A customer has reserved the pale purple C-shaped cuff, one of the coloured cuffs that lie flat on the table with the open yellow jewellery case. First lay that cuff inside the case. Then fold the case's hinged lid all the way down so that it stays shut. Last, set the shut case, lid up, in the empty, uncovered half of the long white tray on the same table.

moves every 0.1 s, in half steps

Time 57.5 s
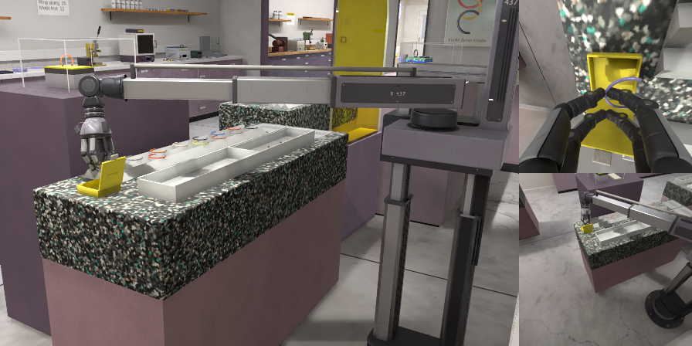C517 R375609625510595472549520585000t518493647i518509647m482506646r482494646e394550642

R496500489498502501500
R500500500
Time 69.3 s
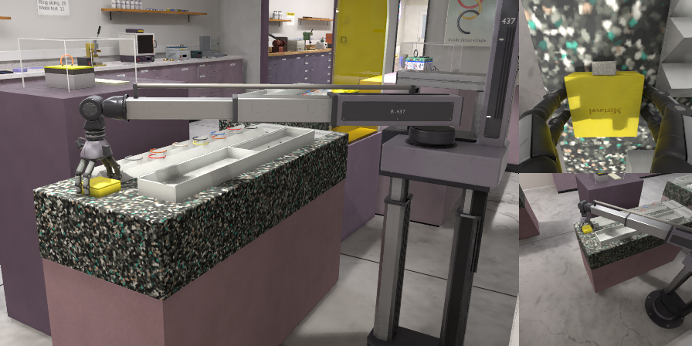C517 R374625628500600500551500586106t518439647i518561647m482561647r482438647e399563629

Ri500489500m500489500r500511500
Rt500507500i500490500m500491500r500510500
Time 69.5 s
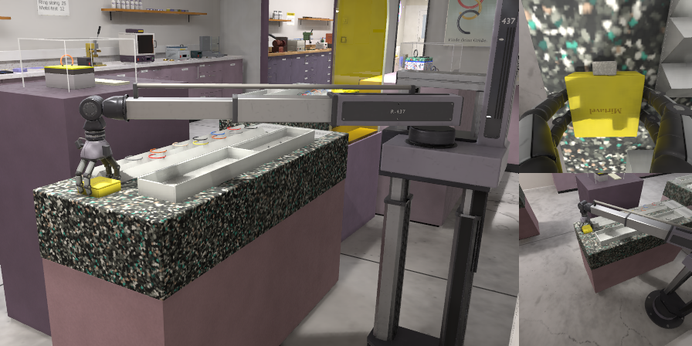C517 R374625627500600500551500586093t518446647i518555647m482554647r482445647e399563629

Rt500496500i500496500m500496500r500504500
Rt500497500i500494500m500494500r500506500
Rt500506500i500484500m500484500r500516500
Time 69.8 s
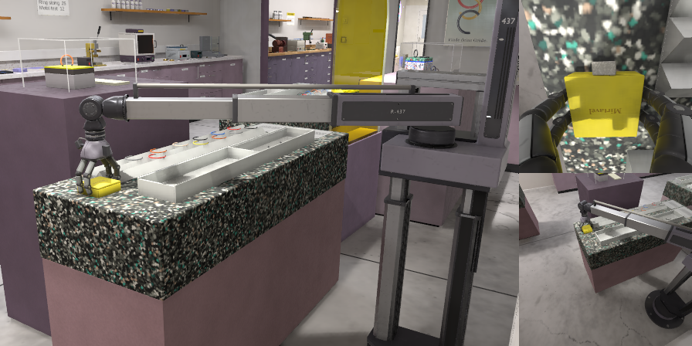C517 R374625628500600500551500586094t518443647i518553647m482553647r482445647e399563629

Rt500515501i500473499m500473499r500527499
Rt500515501i500473499m500473499r500529499
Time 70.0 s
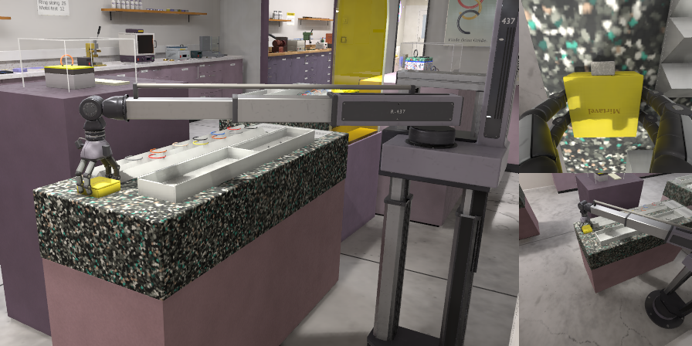C517 R374625628500600500551500586089t518445647i518550647m482550647r482446647e399563629

Rr500529499
Ri500476498
Rm500476498
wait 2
R500498500
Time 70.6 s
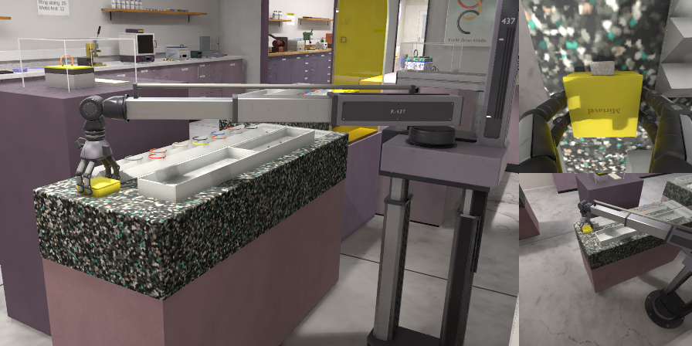C517 R374625628500600500551500586088t518445648i518550647m482550647r482446647e399563629

R500486500e498486501
R500470500e498470501
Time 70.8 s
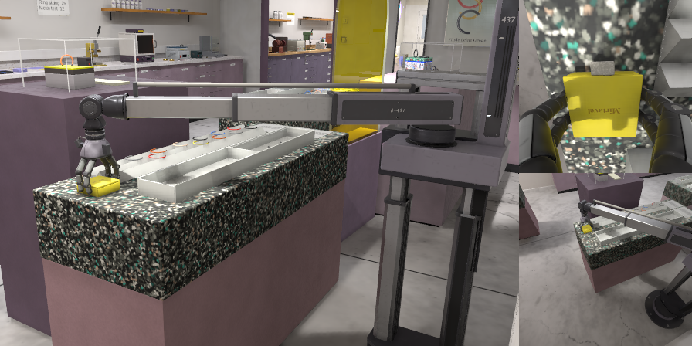C517 R374623628500600500551500586088t518445648i518550647m482550647r482446647e399562629

R500454500e498458501
R500444500e498454501
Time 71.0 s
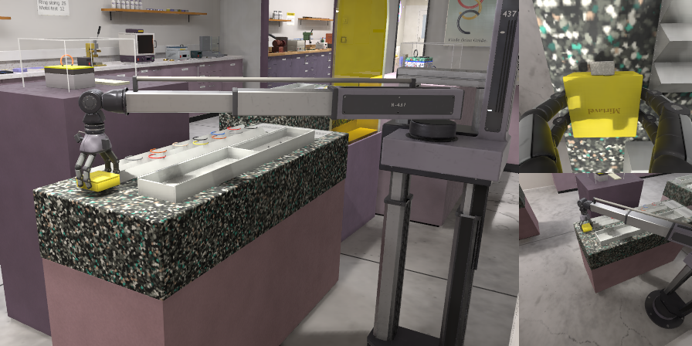C517 R374618628500600500551500586088t518445648i518550647m482550647r482446647e399558629

R500438500e500452500
R500440500e500454500
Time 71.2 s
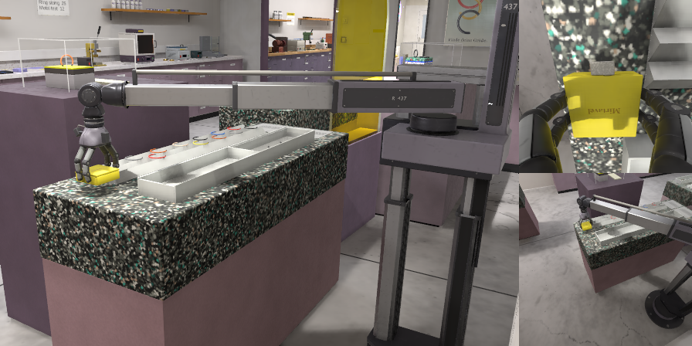C517 R374615628500600500551500586088t518445648i518550647m482550647r482446647e399553629

R500444500e500452500
R500456500e500458500
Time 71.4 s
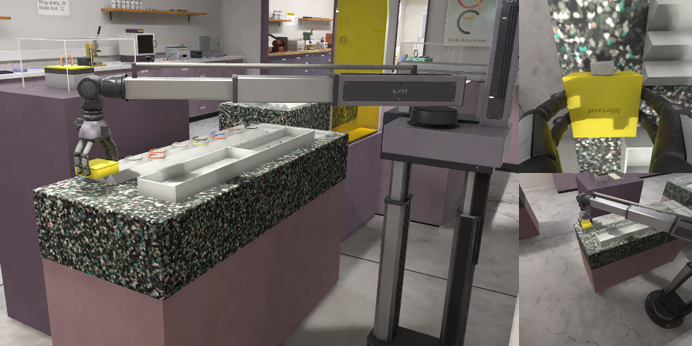C517 R374608628500600500551500586088t518445648i518550647m482550647r482446647e399548629

hold
hold
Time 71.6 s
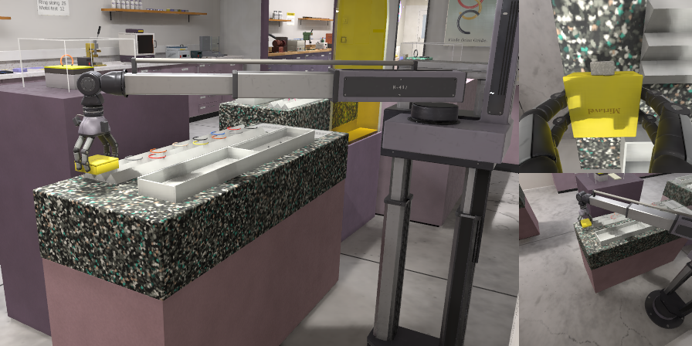C517 R374606628500600500551500586088t518445648i518550647m482550647r482446647e399545629

hold
hold
